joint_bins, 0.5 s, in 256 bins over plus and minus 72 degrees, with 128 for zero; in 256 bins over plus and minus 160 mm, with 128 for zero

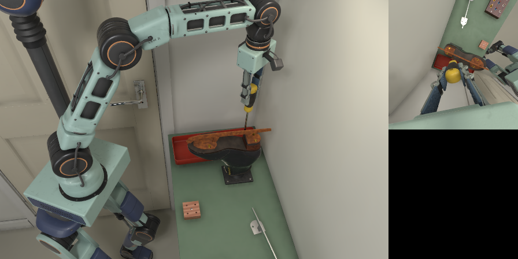R joints -45 28 -9 64 3 87 61, 455 353 1210, 2 0 -100, -39 -92 -1, 32. Torso joints 387. Base. Camera 542 -382 1891, -22 61 -76, 94 34 0

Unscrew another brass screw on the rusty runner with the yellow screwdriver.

125 141 116 110 137 135 194 0 128 128 128 128
